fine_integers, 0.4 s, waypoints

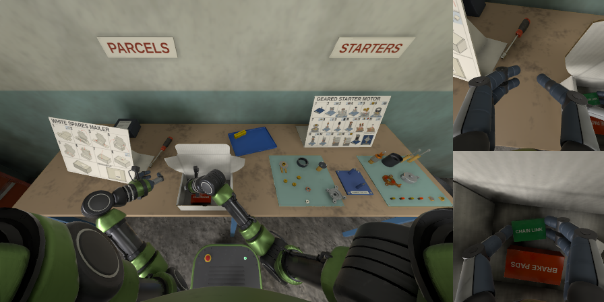R 429 140 877, 41 9 -91, 21 -98 0, 50, tips 0 -33 145, 12 34 147, -12 34 147. L 431 330 985, 78 4 -63, 3 -100 -2, 27, tips 0 23 145, 12 -21 146, -12 -22 146. Base. Head 0 53. Camera 106 1 1590, 61 0 -80, 0 -100 0
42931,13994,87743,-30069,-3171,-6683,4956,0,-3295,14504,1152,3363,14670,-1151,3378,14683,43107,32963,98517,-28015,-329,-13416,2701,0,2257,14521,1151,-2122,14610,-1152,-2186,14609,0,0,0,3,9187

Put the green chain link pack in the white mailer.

42919,13960,87478,-30054,-3171,-6681,5667,0,-3738,14533,1151,3734,14689,-1152,3746,14702,43103,32966,98522,-28010,-325,-13413,2703,0,2232,14488,1152,-2132,14604,-1152,-2196,14603,2,1,-1,2,9189
